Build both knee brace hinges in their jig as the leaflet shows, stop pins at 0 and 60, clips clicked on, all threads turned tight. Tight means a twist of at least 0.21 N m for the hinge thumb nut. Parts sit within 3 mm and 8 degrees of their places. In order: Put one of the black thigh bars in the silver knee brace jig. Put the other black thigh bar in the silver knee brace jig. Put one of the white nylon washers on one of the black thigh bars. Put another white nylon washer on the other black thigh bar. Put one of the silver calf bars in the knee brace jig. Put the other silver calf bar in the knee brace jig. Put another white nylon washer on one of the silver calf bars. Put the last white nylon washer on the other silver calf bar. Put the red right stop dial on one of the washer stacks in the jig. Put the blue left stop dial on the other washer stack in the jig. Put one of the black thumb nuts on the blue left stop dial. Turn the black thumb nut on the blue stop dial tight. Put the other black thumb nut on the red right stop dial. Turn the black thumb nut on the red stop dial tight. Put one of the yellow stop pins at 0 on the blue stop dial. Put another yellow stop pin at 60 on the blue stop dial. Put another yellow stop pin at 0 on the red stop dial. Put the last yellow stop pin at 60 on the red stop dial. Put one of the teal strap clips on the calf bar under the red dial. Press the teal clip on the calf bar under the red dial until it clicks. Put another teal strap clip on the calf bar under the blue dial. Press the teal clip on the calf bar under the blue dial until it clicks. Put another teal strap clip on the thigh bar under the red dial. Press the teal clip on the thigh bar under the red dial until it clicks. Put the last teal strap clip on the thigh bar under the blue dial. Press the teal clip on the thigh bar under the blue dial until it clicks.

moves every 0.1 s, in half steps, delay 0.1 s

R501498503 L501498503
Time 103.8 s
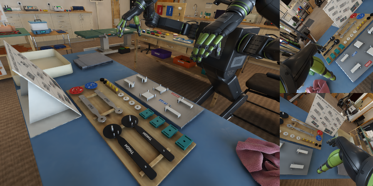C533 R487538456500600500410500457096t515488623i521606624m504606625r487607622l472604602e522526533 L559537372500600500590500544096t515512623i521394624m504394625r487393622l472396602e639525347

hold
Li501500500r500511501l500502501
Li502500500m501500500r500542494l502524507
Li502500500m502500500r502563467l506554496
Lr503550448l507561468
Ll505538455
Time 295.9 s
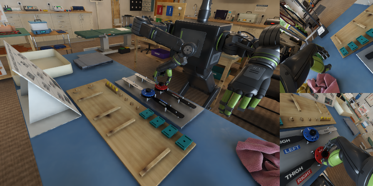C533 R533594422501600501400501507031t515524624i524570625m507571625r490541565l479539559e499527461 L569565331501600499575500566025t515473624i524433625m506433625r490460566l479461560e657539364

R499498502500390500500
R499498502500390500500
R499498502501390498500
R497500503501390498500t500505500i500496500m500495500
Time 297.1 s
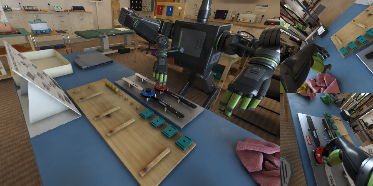C533 R533594422500600501491501400018t516531623i524564625m506565625r490541563l479540557e480520493 L569565331501600499575500566025t515473624i524433625m506433625r490460566l479461560e657539364

R499500502500546500500r500500497l501501498
R501500503500588500500t502529488m499485493l500500498
R501498503499608502500t502527489i498488496r500500497l500500498e553504401
R501498503499612502500t502525490i498489496m499487494l500500498
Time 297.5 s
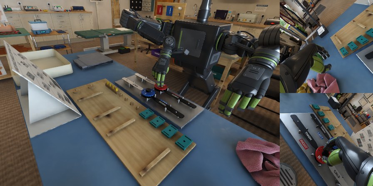C533 R533595422501600500441501419018t515531624i524563624m507565625r490541560l479540554e485521480 L569565331501600499575500566025t515473624i524433625m506433625r490460566l479461560e657539364

R501496503499612502500t503523492i498490497m499487495r500501497l500501498
R500496504500612500500t503522492i498491497m499488495l500501498e563510424
R500498504502612501500e551538437
R501496503502612501500t503521493r500501499l500501499
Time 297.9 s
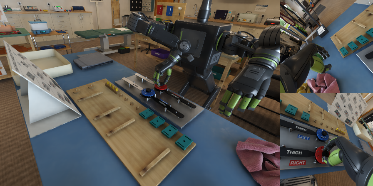C533 R533595422501600500400501490018t515531624i523563625m507565625r490541557l478541552e497526463 L569565331501600499575500566025t515473624i524433625m506433625r490460566l479461560e657539364

R502498505502612501500l500501499
R500498504501612503500r500501499e533512470
R500498504500610500500r499501499
R501498503498610499500
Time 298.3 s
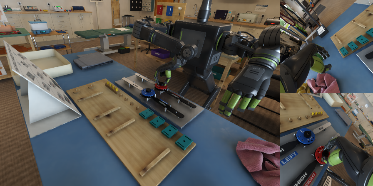C533 R533595422500600500426500567018t515530624i523563624m507565625r490542556l478542551e503532457 L569565331501600499575500566025t515473624i524433625m506433625r490460566l479461560e657539364

R501498503500610500500t502523492e501512498
R501498503500610500500
R501498503500610500500
R501498503500612500500
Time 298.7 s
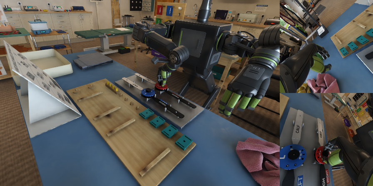C533 R533595422500600500500500600018t515531624i523564625m507565625r489543556l478542551e500535459 L569565331501600499575500566025t515473624i524433625m506433625r490460566l479461560e657539364

R503498503500612500500
R503498503500610500500
R503498503500610500500
R504498501498606499500
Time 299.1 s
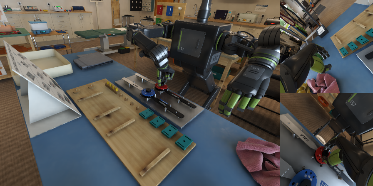C533 R533595422500600501575500566018t516531624i523564625m507565625r489543556l478542551e490537470 L569565331501600499575500566025t515473624i524433625m506433625r490460566l479461560e657539364

R504496501498580499500
R504496501500552500500
R504496501500538500500
R504498501498536499500
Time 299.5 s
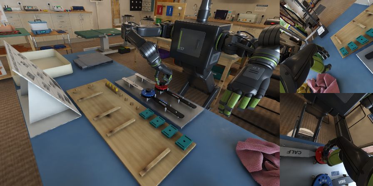C533 R533595422500600501597500525018t516531624i523564625m507565625r489543556l478542551e483537480 L569565331501600499575500566025t515473624i524433625m506433625r490460566l479461560e658539364

R503498503498534499500
R503498503498540499500
R501498503499566502500
R501500503499592502500t500517494i499493498m499491496
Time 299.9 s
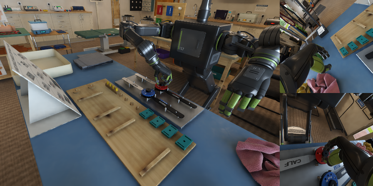C533 R533595422500600501599500488018t516530624i523563625m507565625r489543556l478542551e479535488 L569565331501600499575500566025t515473624i524433625m506433625r490460566l479461560e658539364

R501498503499596502500t500506499i500498500m500497499e487436555
R502498501497588501500t500499500i500501500m500501500e506396533
R500498500498558499500t501497500i500503500m500503500e520400510
R499496502498496499500t501496500i500505500m500505500e503494499
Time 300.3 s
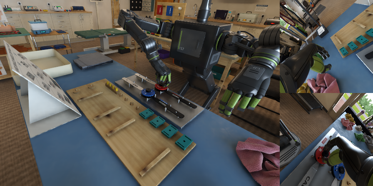C533 R534595422500600500575500434023t515528624i524565625m506566625r489543556l478542551e479517496 L569565331501600499575500566025t515473624i524433625m506433625r490460566l479461560e658539364

R501496503500444500500e486582486
R499498504501416498500i500501500m500502500
R499496504501400498500
R503496503501390498500t500499500i499500500r500499502l500499501
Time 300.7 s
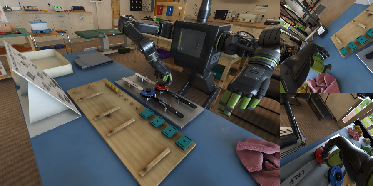C533 R533595422500600500599500483029t516525624i524568625m506570625r489543556l478542551e479532489 L568565331501600499575500566025t515473624i524433625m506433625r490460566l479461560e657539364

R504496501501388498500i500501500r500498506l501498505
R504496501500388500500t500499500i500502500r500500505l500499503
R501498503500388500500r500499503l501499506e561496412
R501498503500388500500r500500502
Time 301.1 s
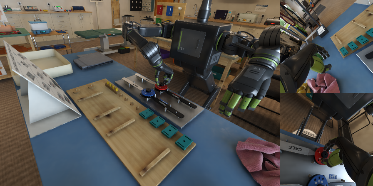C533 R533594422501600500578499562030t516524624i523569625m506570625r490541561l478540555e489536471 L569565331501600499575500566025t515473624i524433625m506433625r490460566l479461560e657539364

R501498503499388502500r500500502l501499503
R501498503499388502500r500500502l500500501
R499498504499388502500t499500500r500500502l500500501
R499498504499388502500r500500502
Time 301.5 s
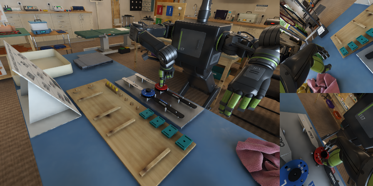C533 R533594422502600500506500600031t516524624i523570625m506570625r490541564l478539559e499534460 L569565331501600499575500566025t515473624i524433625m506433625r490460566l479461560e657539364

R499498502499388504500r500500502
R499498502499390504500i500501501
R499498502499390502500r500499501
R501498503500390500500
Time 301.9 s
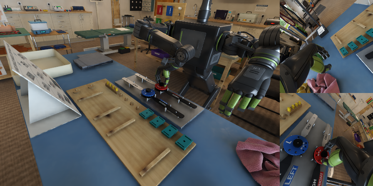C533 R533594422501600500430500572032t515523624i523571626m506570625r490541566l478539559e503530457 L569565331501600499575500566025t515473624i524433625m506433625r490460566l479461560e657539364

R499500504500390500500e488480513
R499500504500390500500e473492524
R499498502500390500500
R499498502500390500500e468454543
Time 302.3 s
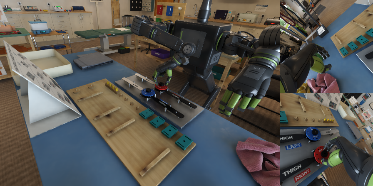C533 R533594422501600501400501496032t515523624i523571626m506570625r490540566l478539559e498526462 L569565331501600499575500566025t515473624i524433625m506433625r490460566l479461560e657539364

R499496502500390500500
R499498502500390500500
R499500502500390500500
R497500501500390500500t500505500i500494500m500496501e440490595
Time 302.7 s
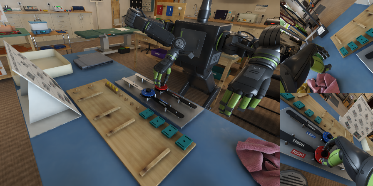C533 R533594422500600501436501423032t515523624i523571626m506570625r490540566l478539559e488519477 L569565331501600499575500566025t515473624i524433625m506433625r490460566l479461560e657539364

R499500504501388498500
R499498502499414497500t500505500i500493500m500495500
R497498501497460497500t500502500i500498499m500498499
R500498500499490497500t501509498i500494498m500496498r500500499
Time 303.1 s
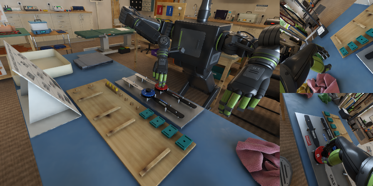C533 R533594422500600500490500400023t515527625i524565626m506565625r490540566l478539559e480518492 L569565331501600499575500566025t515473624i524433625m506433625r490460566l479461560e657539364

Rt502521493i499489496m499491496r500500497l501500498
R499498502t503531488i498484495m499486495
Rt503529488m499487495r500500497l501500497
R499498502500526500500i497484495m500487495r500500497e512494477
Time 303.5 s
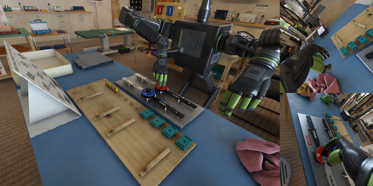C533 R533595422500600500491500400018t515531624i524564625m505563625r490540563l479540557e480518493 L569565331501600499575500566025t515473624i524433625m506433625r490460566l479461560e657539364

R501498503500570500500t503526490l501500498
R501498503499600502500t503524491i497485495m500489495r500500497l500500498
R501498503499610502500t503521493i497487496m500490496l500500498
R501498503500612500500t502518494i498489497m500492497r500501497l500500498
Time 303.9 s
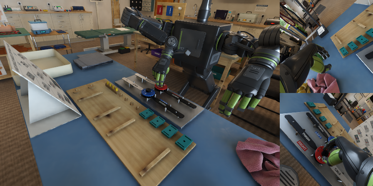C533 R533595422501600500433501426018t515530624i524564625m505563625r490540560l479540554e488519477 L569565331501600499575500566025t515473624i524433625m506433625r490460566l479461560e657539364

R501498503500612500500t502516495i498490497m501493497l500501498
R501498503501612503500t502515496i499491498m500494498r500501498l500501498
R503498503501612503500t502514496r500501498e543558442
R503498503502612501500t503514496m500495498r500501499l500501499
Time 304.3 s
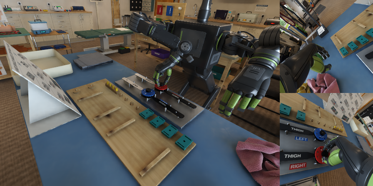C533 R533595422500600500400500500019t514530624i525564626m506564625r490541557l478541552e498527462 L569565331501600499575500566025t515473624i524433625m506433625r490460566l479461560e657539364

R500498504500612500500t503513496i498492497r500501499l500501499e532528468
R500498504500612500500t503512496r500502499
R501498503500612500500t503512497i498493498
R501498503500610500500t503515496i498491498m500494498e507508494
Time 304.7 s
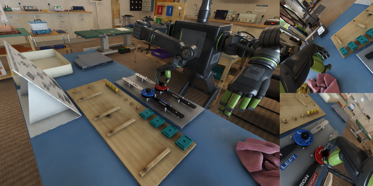C533 R533595422500600500434500575019t514529624i524564625m506564625r490543556l478542551e503532457 L569565331501600499575500566025t515473624i524433625m506433625r490460566l479461560e657539364

R501496503500610500500t504519494i498489497m500492497
R501496503500610500500t503519494
R501498503500610500500t503518494
R499498502498610499500t503516495m500493497e461506534
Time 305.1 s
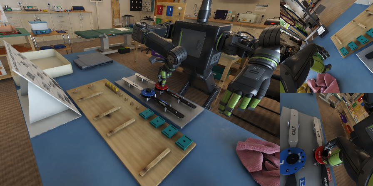C533 R533595422500600501511499599019t515530624i524564626m507564625r490543556l478542551e499536460 L569565331501600499575500566025t515473624i524433625m506433625r490460566l479461560e657539364

R499498502498610499500i498490496 Le502500501
R501498503500610500500t502515496i498490497m499494498
R500498504500610500500
R500496504500612500500t503519494i498490497m500494498
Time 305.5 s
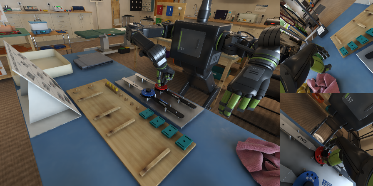C533 R533595422500600500581500559019t515529624i524564626m506563625r490543556l478542551e488537472 L569565331501600499575500566025t515473624i524433625m506433625r490460566l479461560e657539364

R500498504500612500500
R501498503500594500500t503518495
R501498503500564500500t503517495
R501498503498544499500
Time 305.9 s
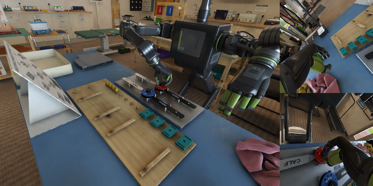C533 R533595422500600501600500495019t515529624i524564626m507563625r490543556l478542551e480535487 L569565331501600499575500566025t515473624i524433625m506433625r490460566l479461560e657539364

R501498503498538499500t502511497i498493498m500497499
R499498502500536500500t502512497
R499498502500536500500t503514496i498492498m500496499
R501498503499546502500t501507498i499496499m500498499
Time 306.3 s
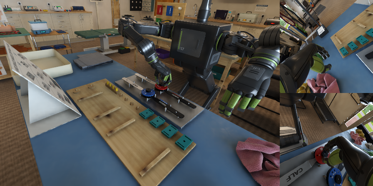C533 R533595422500600501594500467020t515529624i524564626m507563625r490543556l478542551e477532493 L569565331501600499575500566025t515473624i524433625m506433625r490460566l479461560e657539364

R501498503499564502500t500501500i501500500m500499500e500436528
R501500503499574502500t500498500i500502500m500502500e521386513
R499498502500528500500t501496500i500504500m500504500
R501496503501462498500t501495500i500507500m500507500r500499502l500499501e490554494
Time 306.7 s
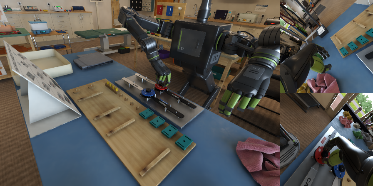C533 R534595422500600500576501435025t514526624i524566626m507565625r490543556l478542551e479518496 L569565331501600499575500566025t515473624i524433625m506433625r490460566l479461560e657539364

R499498504501422498500t501496500i500505500r500497503l501497503e488598476
R497496503498404499500t500498500r500498506l501498505
R501494503498394499500t500501500r500499504
R504496501501390498500t500501500l500500502
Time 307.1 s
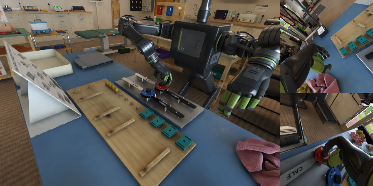C533 R533594422500600500600500496033t515522624i524571626m507571625r490541561l479539555e480534487 L568565331501600499575499566025t515473624i524433625m506433625r490460566l479461560e657540364

R504498501502388501500r500500502l500500502
R503498503500386500500
R501498503500388500500r500500502e564488416
R499498502499388502500r500500502l500500502
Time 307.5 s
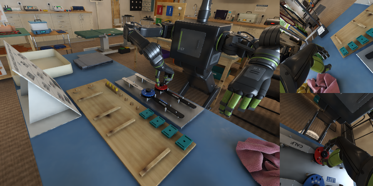C533 R533595422502600500570499571032t515523624i524571626m507571625r490541563l478539557e491536469 L569565331501600499575500566025t515473624i524433625m506433625r490460566l479461560e657540364

R501496503499388502500e559494438
R500498504501388503500r500500502
R499500504500390504500l501500501
R499498502499390504500
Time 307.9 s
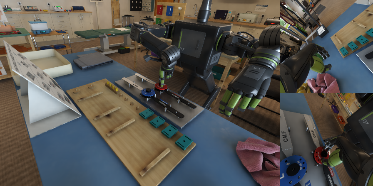C533 R533595422501600500494500600032t515523624i524571626m507571625r490540565l478539559e501534459 L569565331501600499575500566025t515473624i524433625m506433625r490460566l479461560e657540364

R499498502499388502500
R499498502499388502500
R499498502499388502500
R499498502500390500500
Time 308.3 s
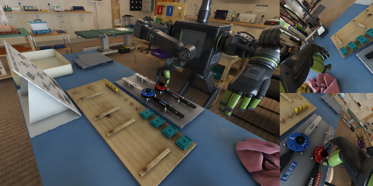C533 R533594422500600500421500562032t515523624i524571626m507571625r490541566l479539559e503529457 L569565331501600499575500566025t515473624i524433625m506433625r490460566l479461560e657540364

R499498504500390500500e477488521
R499498504500390500500
R499498502500390500500e470460537
R499498502500390500500
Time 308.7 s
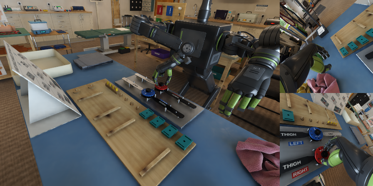C533 R533594422500600500401500484032t515523624i524571626m507571625r490541566l479539559e497523464 L569565331501600499575500566025t515473624i524433625m506433625r490460566l479461560e657539364

R501498503500390500500e455462564
R499500502500390500500
R497500501501390498500t500505500i499494500m500495500
R497500501501390498500
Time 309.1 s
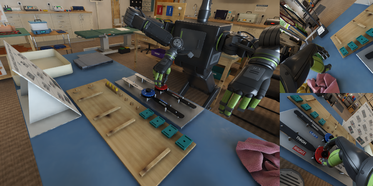C533 R533595422500600501446501416030t515524624i524570626m507570625r490541566l479539559e486518480 L569565331501600499575500566025t515473624i524433625m506433625r490460566l479461560e657539364

R499500502498400499500t500505500i500494500m500495500e457498586
R499498502498440499500t499500500i500498500
Rt500510497i499494498m499496498r500500499l500500499
R498498499t502522493i498489496m499491496r500500497l500500497
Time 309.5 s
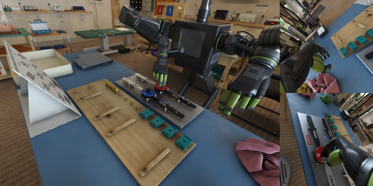C533 R534595422499600500491500400022t515527624i524564626m506565625r490541566l479539559e481517492 L569565331501600499575500566025t515473624i524433625m506433625r490460566l479461560e657539364

Rt503528490i498486495m499488495
Rt502522493i499489497m500491497r500500497l501500497
Rm500490497r499500497l501501498
R499498502498510499500l501501498
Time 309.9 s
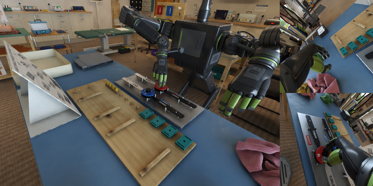C533 R533595422500600500490500400019t516530624i524563625m506564625r490540562l479539556e480518492 L569565331501600499575500566025t515473624i524433625m506433625r490460566l479461560e657539364

R501498503500550500500t501519494m500491497r500500497l500500498
R501498503500590500500t501517494i498491497m500492496l500500498e536504422
R501498503500608500500t502515496i498492498m499493497r500501497l500500498
R501498503499612502500t503516495m499492497l500501498
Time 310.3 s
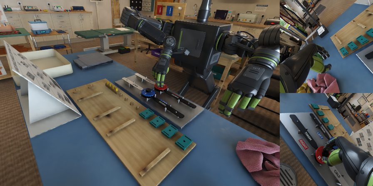C533 R533595422501600500439501421019t514529624i524563625m507565625r490541559l479540553e487519479 L569565331501600499575500566025t515473624i524433625m506433625r490460566l479461560e657539364

R501498503499614502500t503518494i499492497m499491497
R500496504499612502500t504520494i499491497r500501498l500501499
R502498505500612500500t504519494l500501499e546552439
R503498503502612501500
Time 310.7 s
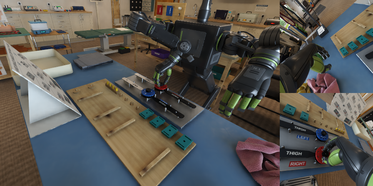C533 R533595422500600499400500493019t515530624i524563625m506565625r490542556l478541551e497526463 L569565331501600499575500566025t515473624i524433625m506433625r490460566l479461560e657539364

R500498504502610501500
R500496504500610500500e531518471
R502498505500610500500t502518494r499501500
R501498503500610500500
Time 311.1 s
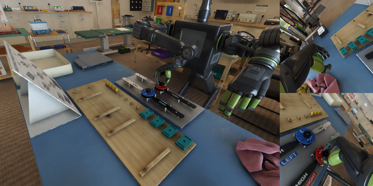C533 R533595422500600500428500569019t515530624i524563625m506564625r490542556l478541551e503532457 L569565331501600499575500566025t515473624i524433625m506433625r490460566l479461560e657539364

R501498503500610500500e501512498
R501498503498612499500
R501498503498612499500t502516495
R501498503500604500500t502513496i498492497m500493497
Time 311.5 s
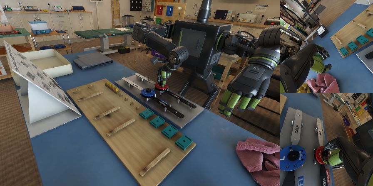C533 R533595422500600500503500600019t515530624i524563625m506565625r490543556l478541551e500535459 L569565331501600499575500566025t515473624i524433625m506433625r490460566l479461560e657539364

R503498503500576500500t502510497i498494498m500494497e477498519
R504498501500550500500
R504496501500538500500t501514496i499493498m500494497
R501496503500536500500t501519494i499489497m500491497
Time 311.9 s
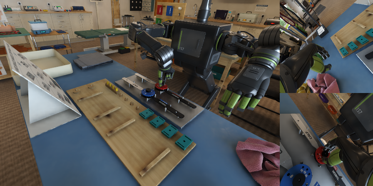C533 R533595422500600501547499588020t516529624i524564625m506564625r490543556l478541551e495535464 L569565331501600499575500566025t515473624i524433625m506433625r490460566l479461560e657539364

R501498503498536499500t502524492i498487496m500489496
R501498503498542499500t502525491i497486495m499488495
R503498503500568500500m499487495e462514545
R501498503500596500500t502524492m499488495
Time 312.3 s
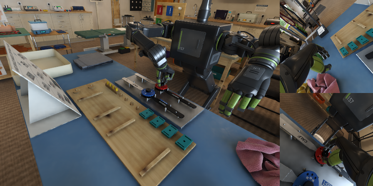C533 R533595422500600501577500564018t516530624i523563625m506564625r490543556l478541551e489537470 L569565331501600499575500566025t515473624i524433625m506433625r490460566l479461560e657539364

R502498501498608499500t502523492i498488496m500490496
R501498503498610499500t502519494i499491497m500492497
R501498503500612500500t501514496i499493498m500494498
R501498503500610500500t501510498i499496499m500496499
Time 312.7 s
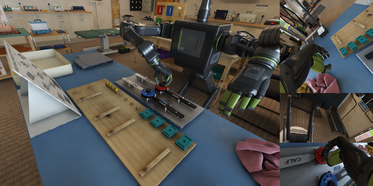C533 R533595422500600501599500488019t515529624i523562625m506564625r490543556l478541551e479535488 L569565331501600499575500566025t515473624i524433625m506433625r490460566l479461560e658539364

R499498502499598502500t501503500i500499500m500499500e486438557
R500498500499588502500t501499500i500501500m500501500e510394528
R499498502498554499500t501497500i500503500m500503500e518410509
R499496502498488499500t501495500i500506500m500504500e498508499
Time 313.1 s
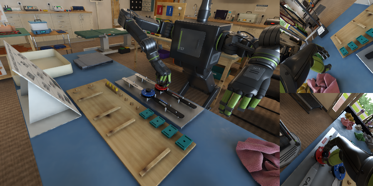C533 R534595422500600501575501433023t515527625i523564625m506566625r490543556l478541551e479517496 L569565331501600499575500566025t515473624i524433625m506433625r490460566l479461560e657539364

R499496502500440500500i500507500m500505500r500498504l501498503e483590489
R497498503501414498500m500503500r500499504l501498505
R499496504501398498500i500502500r500500505l500499504
R504496501499390497500r500499505l500500502
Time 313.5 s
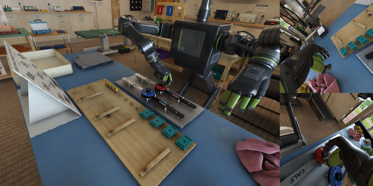C533 R533595423500600501599500486032t515523625i523570625m506570625r490541560l479540555e479533489 L568565331501600499575500566025t515473624i524433625m506433625r490460566l479461560e657539364

R506496502501388498500r500499505l500500502
R504498501500388500500r500499503
R502498501500388500500t500501500r500500502l500500502e562488415
R501498503499388502500 Le498500499
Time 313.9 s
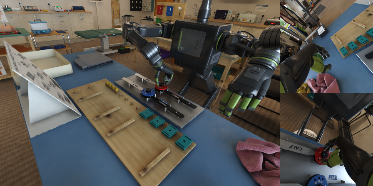C533 R533595422501600500577499564032t515523625i523570625m506570625r490540565l478539557e489536471 L569565331501600499575500566025t515473624i524433625m506433625r490460566l479461560e657540364

R500496504499388502500l501500502e562490432
R499496502499388502500e555502444
R499500502501388503500
R501498503499388502500
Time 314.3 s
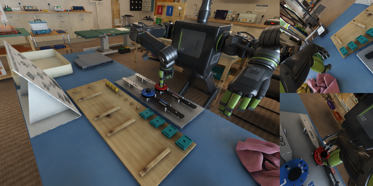C533 R533594422502600500504500600032t515523625i523570625m506570625r490540566l479539559e500535459 L569565331501600499575500566025t515473624i524433625m506433625r490460566l479461560e657539364

R501500503499390502500
R499498502499390504500
R499498502499388502500
R500498504500388500500
